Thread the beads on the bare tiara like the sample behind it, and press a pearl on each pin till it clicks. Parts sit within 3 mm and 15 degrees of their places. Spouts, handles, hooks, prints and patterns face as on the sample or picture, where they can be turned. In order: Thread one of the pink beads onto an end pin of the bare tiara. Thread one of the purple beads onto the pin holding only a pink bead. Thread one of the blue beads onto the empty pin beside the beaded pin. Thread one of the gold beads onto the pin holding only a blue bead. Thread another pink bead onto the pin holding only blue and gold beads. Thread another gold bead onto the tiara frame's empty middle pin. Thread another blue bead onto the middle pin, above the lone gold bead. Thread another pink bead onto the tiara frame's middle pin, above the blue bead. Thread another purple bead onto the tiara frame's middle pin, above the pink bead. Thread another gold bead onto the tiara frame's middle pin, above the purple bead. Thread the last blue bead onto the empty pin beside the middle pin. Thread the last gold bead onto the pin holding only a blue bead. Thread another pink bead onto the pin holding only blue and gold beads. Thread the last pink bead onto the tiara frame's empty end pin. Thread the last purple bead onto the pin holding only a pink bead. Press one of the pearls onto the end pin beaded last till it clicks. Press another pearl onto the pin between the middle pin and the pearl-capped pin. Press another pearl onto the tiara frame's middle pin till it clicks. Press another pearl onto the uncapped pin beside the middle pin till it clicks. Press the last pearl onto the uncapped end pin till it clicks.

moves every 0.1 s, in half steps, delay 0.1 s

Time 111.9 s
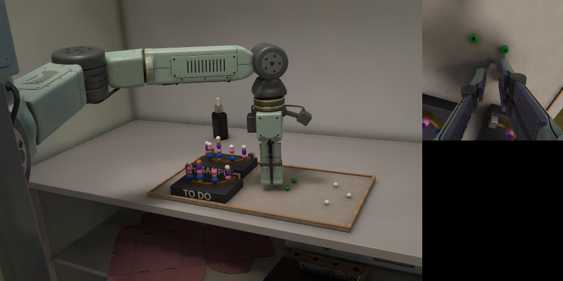C517 R527594478500600500483500401017e439529457

R500514500
R500508500
hold
hold
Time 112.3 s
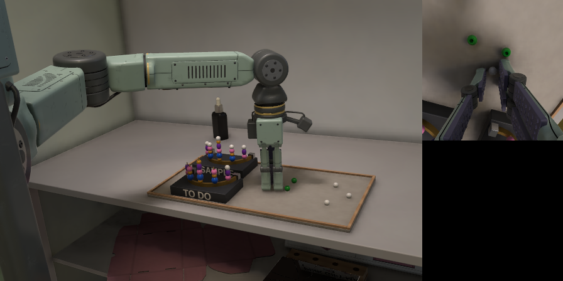C517 R527597478500600500483500401017e439530457

R500500500500500500492
hold
hold
hold
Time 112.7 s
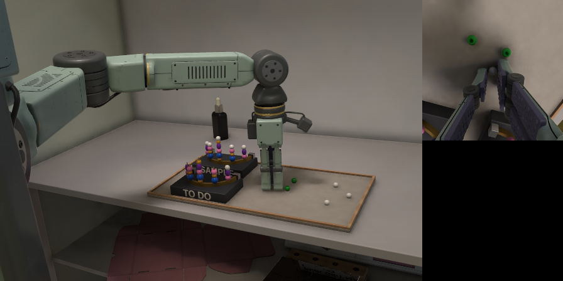C517 R527597478500600500483500401011e439530457

R500498500
R500484500500500500497
R497468500
R489446499500498500500
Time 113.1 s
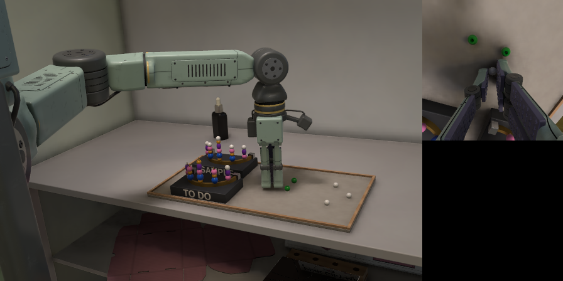C517 R527595478500600500483500401011e439529457

R475434496500494500500
R451432490500490500500
R427442488500486500500
R412464485499482501500
